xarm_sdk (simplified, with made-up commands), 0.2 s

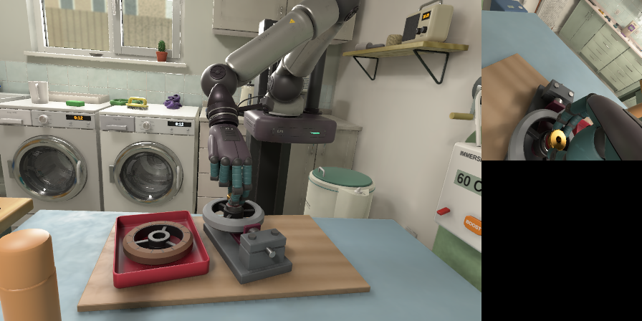R 539 -228 100, 0 0 -100, 99 14 0, 22, tips 16 26 125, 24 63 125, 6 62 125, -10 43 56, -22 42 51. Camera 1079 -318 330, -95 17 -28, 16 99 7
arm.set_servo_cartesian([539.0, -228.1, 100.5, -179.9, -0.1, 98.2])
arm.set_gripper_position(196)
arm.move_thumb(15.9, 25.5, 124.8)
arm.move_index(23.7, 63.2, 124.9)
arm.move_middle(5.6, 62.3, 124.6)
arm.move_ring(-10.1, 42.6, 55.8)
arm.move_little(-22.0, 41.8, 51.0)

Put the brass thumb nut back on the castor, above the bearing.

arm.set_servo_cartesian([539.4, -228.3, 100.8, -180.1, 0.3, 63.7])
arm.set_gripper_position(61)
arm.move_thumb(14.5, 40.0, 120.7)
arm.move_index(22.4, 57.9, 123.3)
arm.move_middle(5.5, 59.5, 123.4)
arm.move_ring(-10.5, 42.1, 56.4)
arm.move_little(-21.6, 41.8, 51.1)
